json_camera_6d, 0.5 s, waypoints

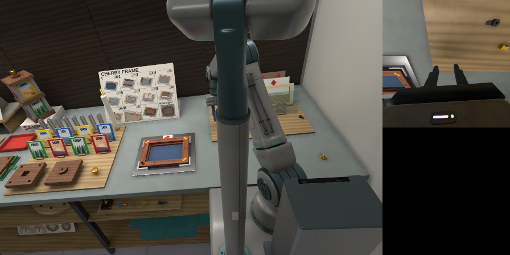R 139 -48 1123, 14 91 40, 99 -16 0, 38. Base. Camera 768, -13 -77 -63
{"arm": {"position": [0.139, -0.048, 1.123], "rotation": [-0.061, -0.392, 0.918, 0.988, -0.156, -0.002], "gripper": 0.038}, "base": [0.000, 0.000, 0.000]}

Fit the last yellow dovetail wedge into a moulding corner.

{"arm": {"position": [0.309, -0.070, 1.146], "rotation": [0.243, -0.384, 0.891, 0.968, 0.041, -0.246], "gripper": 0.038}, "base": [0.000, 0.000, 0.000]}
